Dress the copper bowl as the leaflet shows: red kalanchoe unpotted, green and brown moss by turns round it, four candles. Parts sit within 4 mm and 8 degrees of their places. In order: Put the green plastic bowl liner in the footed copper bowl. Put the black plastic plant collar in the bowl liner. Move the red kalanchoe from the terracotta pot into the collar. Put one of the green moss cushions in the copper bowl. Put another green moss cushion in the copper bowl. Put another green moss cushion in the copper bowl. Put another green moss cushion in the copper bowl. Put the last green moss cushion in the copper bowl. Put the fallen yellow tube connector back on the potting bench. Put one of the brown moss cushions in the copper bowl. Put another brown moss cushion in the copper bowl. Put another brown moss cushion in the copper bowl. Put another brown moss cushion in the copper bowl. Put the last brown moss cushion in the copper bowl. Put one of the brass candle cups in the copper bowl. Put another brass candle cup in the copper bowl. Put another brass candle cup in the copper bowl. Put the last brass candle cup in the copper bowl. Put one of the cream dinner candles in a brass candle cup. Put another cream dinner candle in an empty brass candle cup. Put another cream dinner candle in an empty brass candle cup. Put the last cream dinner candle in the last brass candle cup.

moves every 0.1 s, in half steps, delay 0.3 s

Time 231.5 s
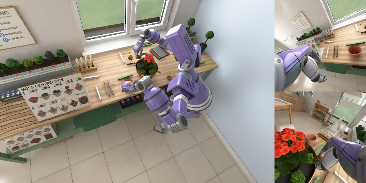C557 R530740499516597482427500432013t516526624i516564625m507545563r490543556e598733541 L506703375500600499587500451033t515486624i515420625m507456574r490460566e576686316

R533530490500502500500
R518530491
R508528494
R502526499
R498524501
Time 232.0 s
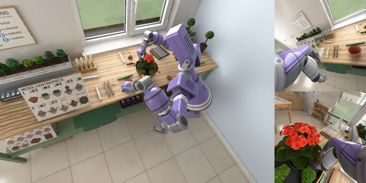C557 R539747497516597482425500434013t516526624i516564625m507545563r490543556e607737544 L506703375500600499587500451033t515486624i515420625m507456574r490460566e576686316

R496518505
R494514505
hold
hold
hold
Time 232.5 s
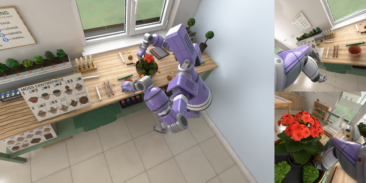C557 R539753498516597482425500434013t516526624i516564625m507545563r490543556e610740544 L506703375500600499587500451033t515486624i515420625m507456574r490460566e576686316

Rt500506499i500494499
Rt500502500i500498500
Rt500499500i500501500
R499502503t500498500i500501500
Rt500498500i500502500
Rt499497500i500502500
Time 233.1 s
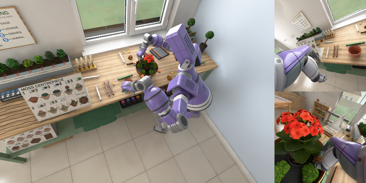C557 R539753498516597482425500434013t517526624i516564626m507545563r490543556e610740543 L506703375500600499587500451033t515486624i515420625m507456574r490460566e576686316

Rt499494500i500507500m500499502r500499501
Ri500508499m500499505r500499505
Rt499497500i500506500m500498507r500497507
Rt499500500m499499507r500498507
Rm499500506r500499505
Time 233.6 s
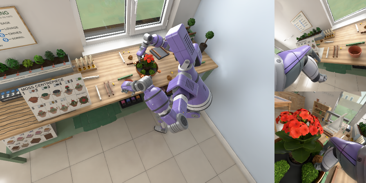C557 R538754498516597482425500434019t516522624i516568626m507545563r490543556e610740543 L506703375500600499587500451033t515486624i515420625m507456574r490460566e576686316

Ri499499500r500500503
hold
Rm500500501
R500498500
R500488500
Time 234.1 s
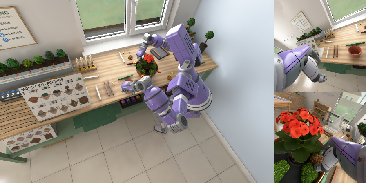C557 R538754498516597482425500434024t515520624i515574626m506543573r490540565e610740543 L506703375500600499587500451033t515486624i515420625m507456574r490460566e576686316

R498476501
R494456505
R487442514
R479448525
R475460529
R483480520
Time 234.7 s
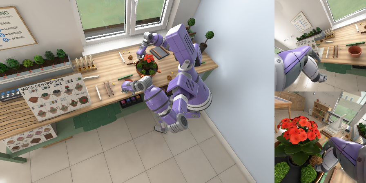C557 R538748498516597482425500434024t515520624i515574625m506543574r490540566e608738544 L506703375500600499587500451033t515486624i515420625m507456574r490460566e576686316

hold
hold
hold
R511524487505502504500t500501500i500498500
R523544475508506507500t500505499i501494499m500500499r500500499
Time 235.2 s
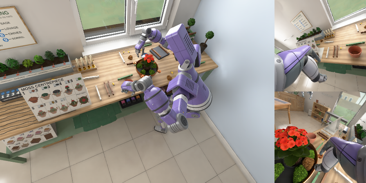C557 R534740504516597482425500434024t515520624i515574625m506543574r490540566e603733543 L506703375500600499587500451033t515486624i515420625m507456574r490460566e576686316

R525546474508506507500t500502500i500497500m500500501r500500501
R517538480507504505500t500502500i500497500r500500501e531512507
R510532486t500505499i500494499m500500499r500500499
R507526492501500502500t500500501i500501500m500501500r500499500
R504524495i500502500r500499500
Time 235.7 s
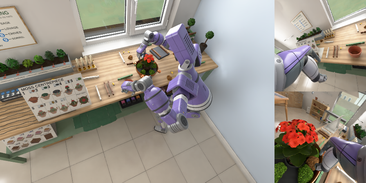C557 R537748499511599487423500436019t515523624i515571625m506543574r490540566e608737544 L506703375500600499587500451033t515486624i515420625m507456574r490460566e576686316

R504520495r500500501
Rt500499500m500500501
R500504500
hold
hold
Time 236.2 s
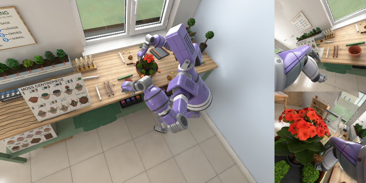C557 R539754497510599488423500437020t515523625i515571625m506544574r490540566e613739545 L506703375500600499587500451033t515486624i515420625m507456574r490460566e576686316

Rt500504500i500498500
Rt500506500i500496500
hold
Rt500504500i500496500
Rt500502500i500499500
Rt500501499m500500499r500500499
Rm500500498r500500498
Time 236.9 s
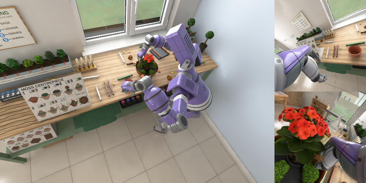C557 R539754497510599488423500437014t515527625i515569625m506544574r490540566e613739545 L506703375500600499587500451033t515486624i515420625m507456574r490460566e576686316

Rt500503499i500497499
hold
R500500500500498500500t500502500m500500499
R500498500
R501498502500496500500
R501498502500496500500i500499500
R498498501500496500500
R498498501500496500500
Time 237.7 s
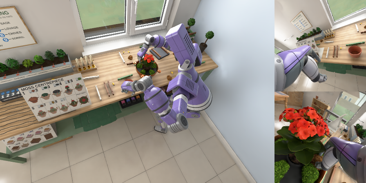C557 R539754497510599488423500436012t515528624i516567625m506544572r490540564e613739545 L506703375500600499587500451033t515486624i515420625m507456574r490460566e576686316

R500498500
hold
hold
Rm500500502r500500502
Ri500497500
Rt499499500i499498500m500500502
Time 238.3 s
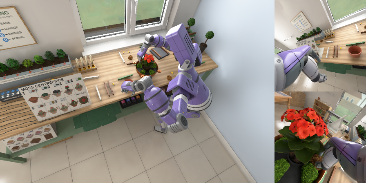C557 R539754497510599488425500433011t516529624i516567625m506543573r490540565e612739544 L506703375500600499587500451033t515486624i515420625m507456574r490460566e576686316

Rt499497500i499501500
Rt500495500i500504500
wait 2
R499498503
R491474509
R482450518
R479446525
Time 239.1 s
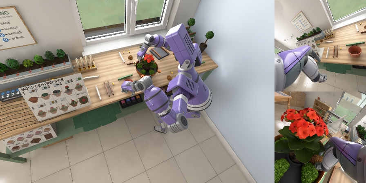C557 R539754498510599488425500433017t515524624i516569625m506544574r490540566e612739544 L506703375500600499587500451033t515486624i515420625m507456574r490460566e576686316

R477454525
R486474516
hold
hold
R500500500
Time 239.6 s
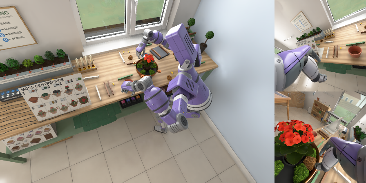C557 R535743502510599488425500433017t515524624i516569625m506544574r490540566e606734544 L506703375500600499587500451033t515486624i515420625m507456574r490460566e576686316

Rt500497500i500503500
R506504511494504505500t500491500i500509500
R512510523487508514500t500490500i500510500
R518518535481514519500
R526522545479518520500
R536530556482522518500
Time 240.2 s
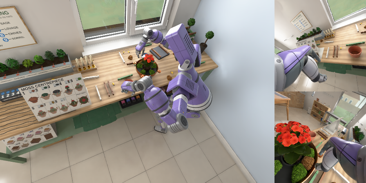C557 R534742504509599486425498434021t515522624i516572625m506544574r490540566e607734545 L506703375500600499587500451033t515486624i515420625m507456574r490460566e576686316

R548536565485526515500
R551536564488526511500
R548534558493524508500e609458506
R546534553496522505500
R546528546498520501500e578470493
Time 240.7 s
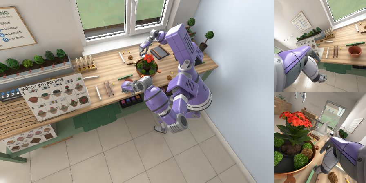C557 R542749517488595471416474451032t515514624i516579625m506544574r490540566e634738549 L506703375500600500587500451033t515486624i515420625m507456574r490460566e576686316

R546526541500518500500e559520478
R552528543502520499500e554548465
R563532551503524496500
R573536559503526496500
R581534557504526495500
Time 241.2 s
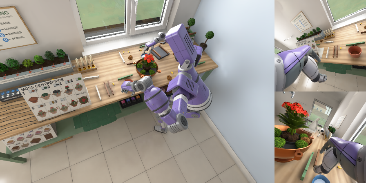C557 R554757531477593471410468470032t515514624i516579625m506544574r490540566e658733547 L506703375500600500587500451033t515486624i515420625m507456574r490460566e576686316

R588530556507528492500
R592524551510526488500
R594520546511524487500
R593518544511524487500
R595516543511524487500
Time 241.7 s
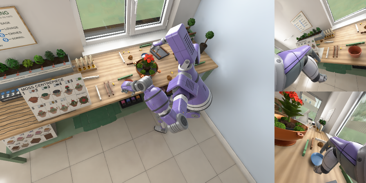C557 R574765546473594480405471492032t515514624i516579625m506544574r490540566e675746533 L506703375500600500587500451033t515486624i515420625m507456574r490460566e576686316

R595512540511524487500
R595506536510524486500e544496450
R597496531514522484500e545480456
R597488526515520481500e543478457
R601484524515520481500e538480456
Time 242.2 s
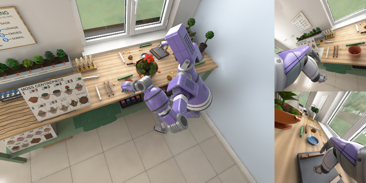C557 R599768559480598497403480511032t515514624i516579625m506544574r490540566e688750518 L506703375500600500587500451033t515486624i515420625m507456574r490460566e576686316

R599480521517520480500
R599478521517520480500
R596480520515518481500
R577484518512514485500
R557488513510510488500
